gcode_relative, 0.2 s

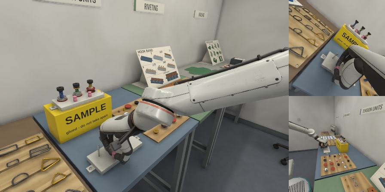R 619 26 14, 5 -4 -100, 96 -29 6, 0, tips 24 51 154, 26 80 156, 9 64 89, -15 61 79, -31 59 72. Camera 369 363 441, 37 -83 -42, -90 -43 5

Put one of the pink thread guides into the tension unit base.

G91 G1 X-0.8 Y-0.2 Z-5.3
